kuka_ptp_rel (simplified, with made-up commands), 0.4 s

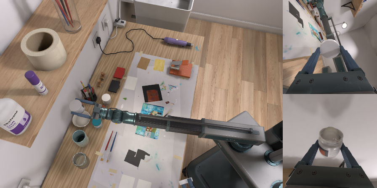R joints 38 165 160 0 16 -6, 801 -760 211, 76 -59 27, 64 77 -10, 66. L joints -9 60 43 90 -96 165, 487 -140 148, -26 -97 0, -25 7 97, 66. Torso joints 419. Camera 741 -158 1252, -25 -41 -88, -87 50 1

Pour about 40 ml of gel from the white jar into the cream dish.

R: PTP_REL {A1 0.07, A2 0.3, A3 0.3, A4 -1.17, A5 0.07, A6 4.88}
R: GRIP(56.2)
L: GRIP(55.6)
